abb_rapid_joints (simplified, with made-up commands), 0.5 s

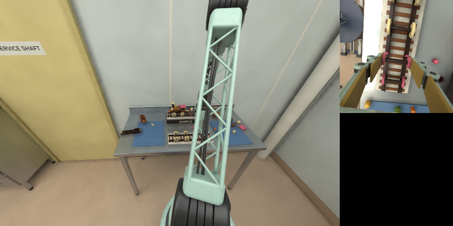R joints 69 37 122 3 21 -111, 261 -591 1002, 2 2 -100, 62 -78 0, 74. Torso joints 244. Base. Camera 30 138 1691, 48 -67 -57, -81 -58 0
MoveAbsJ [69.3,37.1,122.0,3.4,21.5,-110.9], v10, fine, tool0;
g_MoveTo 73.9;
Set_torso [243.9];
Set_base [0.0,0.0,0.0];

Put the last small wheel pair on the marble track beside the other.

MoveAbsJ [69.3,39.1,122.3,0.3,18.5,-108.2], v60, fine, tool0;
g_MoveTo 69.6;
Set_base [0.1,0.0,0.0];
